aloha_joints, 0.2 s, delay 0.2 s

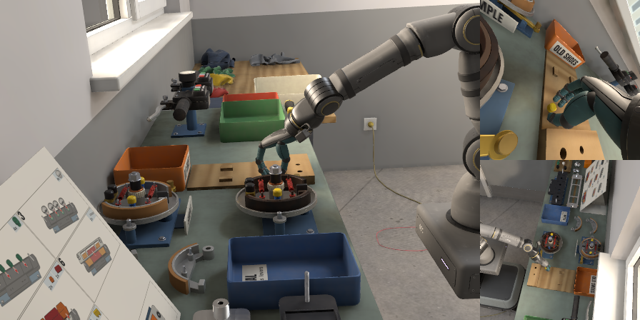R joints 21 6 21 113 -42 30 59, 517 -53 26, 5 -3 -100, 87 -49 6, 21, tips 12 21 104, 20 56 105, 5 55 105. Torso joints 411. Base. Camera 553 1071 463, 3 -94 -34, -100 -1 -5
[0.374, 0.110, 0.368, 1.979, -0.738, 0.529, 1.036, 0.27, 0.012, 0.021, 0.104, 0.020, 0.056, 0.105, 0.005, 0.055, 0.105, 0.411, 0.000, 0.000, 0.000]

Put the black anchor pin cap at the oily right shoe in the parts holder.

[0.246, 0.158, 0.425, 1.776, -0.770, 0.830, 1.207, 0.26, 0.012, 0.023, 0.105, 0.020, 0.057, 0.105, 0.006, 0.056, 0.105, 0.411, 0.000, 0.000, 0.000]
